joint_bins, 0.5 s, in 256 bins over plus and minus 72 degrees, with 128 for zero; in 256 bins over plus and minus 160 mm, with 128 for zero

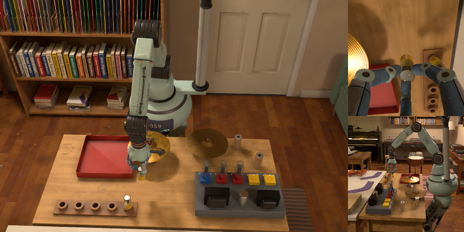R joints 6 24 107 0 43 31, 464 -53 166, 0 -1 -100, 79 -61 0, 19, tips 0 -16 145, 16 10 145, -16 9 145. Torso joints 295. Base. Camera 1436 106 1348, -74 -2 -67, -2 100 0

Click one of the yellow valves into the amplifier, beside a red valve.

97 118 142 123 124 112 34 128 128 128 128 128 128 128 128 128 128 128 128 128
